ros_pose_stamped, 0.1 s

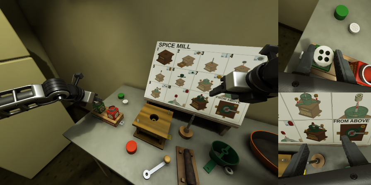R 421 -273 1066, 61 -8 -79, -14 -99 -1, 61. L 499 276 940, 66 -13 -74, -20 -98 0, 36. Base. Camera 128 8 1267, 81 7 -58, 9 -100 0
right_pose: {position: {x: 0.4211, y: -0.2734, z: 1.0657}, orientation: {x: 0.942, y: -0.070, z: 0.327, w: 0.019}}
right_gripper: {position: 0.0612}
left_pose: {position: {x: 0.4989, y: 0.2756, z: 0.9399}, orientation: {x: 0.928, y: -0.094, z: 0.359, w: 0.036}}
left_gripper: {position: 0.0357}
base: {forward: 0.0000, left: 0.0000, turn_left: 0.000}

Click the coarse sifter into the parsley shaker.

right_pose: {position: {x: 0.4208, y: -0.2734, z: 1.0666}, orientation: {x: 0.942, y: -0.070, z: 0.328, w: 0.019}}
left_pose: {position: {x: 0.4990, y: 0.2756, z: 0.9500}, orientation: {x: 0.928, y: -0.094, z: 0.357, w: 0.035}}
left_gripper: {position: 0.0242}
base: {forward: -0.0001, left: 0.0000, turn_left: 0.000}
